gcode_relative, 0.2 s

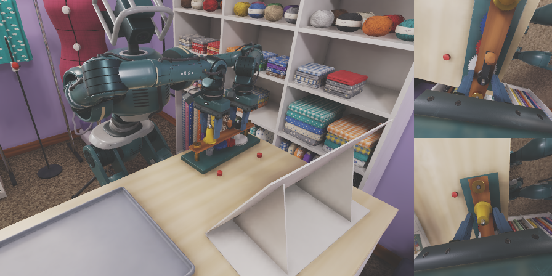R 402 -9 106, 0 0 -100, -100 6 0, 45. L 421 132 86, -1 -2 -100, -99 11 1, 40. Base. Camera 843 -606 520, -52 69 -51, 78 62 4

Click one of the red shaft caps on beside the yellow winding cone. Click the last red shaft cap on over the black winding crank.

T1 G91 G1 X0.1 Y0.0 Z7.7
T2 G91 G1 X-0.1 Y0.0 Z7.6
